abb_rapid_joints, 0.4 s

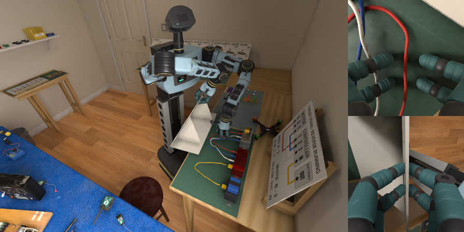R joints 123 12 -114 106 -39 86 49, 284 -36 252, -42 -22 -88, -78 -41 48, 0, tips 19 -6 130, 19 6 130, -19 6 130, -19 -6 130. L joints 79 24 -112 94 84 -60 37, 407 43 -5, -8 -11 -99, -82 57 0, 29, tips 19 23 109, 19 -23 109, -19 -23 109, -19 22 108. Torso joints 721. Base. Camera 888 -617 800, -66 42 -62, 59 80 -8
T_ROB_R: MoveAbsJ [123.0,11.9,-114.1,105.8,-38.7,86.1,48.5], vmax, fine, tool0;
T_ROB_R: g_MoveTo 0.0;
T_ROB_R: Set_thumb [18.8,-5.8,129.9];
T_ROB_R: Set_index [18.6,6.0,130.0];
T_ROB_R: Set_middle [-18.6,6.1,129.8];
T_ROB_R: Set_ring [-18.6,-5.8,129.6];
T_ROB_L: MoveAbsJ [79.3,24.0,-112.2,94.3,83.8,-59.8,37.2], vmax, fine, tool0;
T_ROB_L: g_MoveTo 29.3;
T_ROB_L: Set_thumb [18.6,23.0,109.3];
T_ROB_L: Set_index [18.6,-22.5,109.0];
T_ROB_L: Set_middle [-18.6,-22.5,108.5];
T_ROB_L: Set_ring [-18.6,22.5,108.5];
Set_torso [720.7];
Set_base [0.0,0.0,0.0];

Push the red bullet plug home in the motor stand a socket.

T_ROB_R: MoveAbsJ [122.9,11.8,-114.0,105.5,-38.6,86.4,48.4], vmax, fine, tool0;
T_ROB_R: Set_thumb [19.1,22.1,110.9];
T_ROB_R: Set_index [18.6,-35.0,90.0];
T_ROB_R: Set_middle [-18.6,-34.2,93.0];
T_ROB_R: Set_ring [-18.6,34.2,92.6];
T_ROB_L: MoveAbsJ [79.2,24.0,-112.2,94.2,83.8,-59.7,37.0], vmax, fine, tool0;
T_ROB_L: g_MoveTo 17.1;
T_ROB_L: Set_thumb [18.6,15.9,109.3];
T_ROB_L: Set_index [18.6,-15.7,109.0];
T_ROB_L: Set_middle [-18.6,-16.0,109.6];
T_ROB_L: Set_ring [-18.6,16.6,109.5];
Set_base [-0.1,0.1,0.0];
